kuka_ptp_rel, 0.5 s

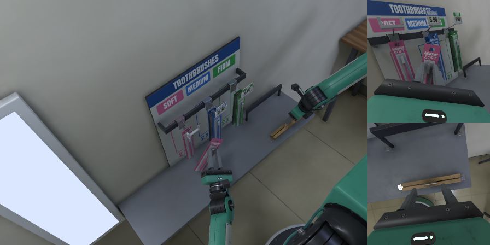R joints 87 56 -125 117 -134 53 81, 517 -294 90, 34 0 -94, 0 -100 0, 64. L joints 7 43 -42 111 -114 -22 -57, 563 152 217, 81 -54 24, -41 -80 -43, 22. Torso joints 753. Base. Camera 96 508 1217, 53 -29 -80, -61 -78 -13

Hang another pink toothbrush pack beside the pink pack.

R: PTP_REL {A1 -0.07, A2 0.02, A3 -0.03, A4 -0.15, A5 -0.02, A6 -0.15, A7 -0.09}
L: PTP_REL {A1 -7.20, A2 -12.59, A3 9.80, A4 -0.12, A5 6.95, A6 -7.62, A7 -11.77}
L: GRIP(19.0)
